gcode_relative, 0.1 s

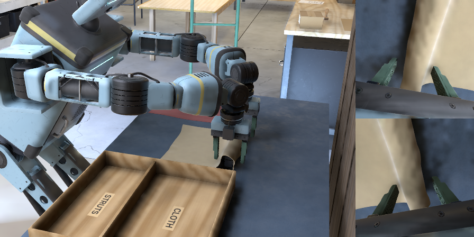R 643 -100 828, 1 1 -100, 100 -1 1, 71. L 641 90 828, 1 0 -100, -100 0 -1, 72. Base. Camera 863 -1328 1497, -27 87 -40, 95 30 1

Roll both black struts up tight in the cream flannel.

T1 G91 G1 X0.1 Y-0.2 Z-2.0 A0.0 B0.0 C0.0 S69.1
T2 G91 G1 X-0.1 Y0.0 Z-2.0 A0.0 B0.0 C0.0 S68.3
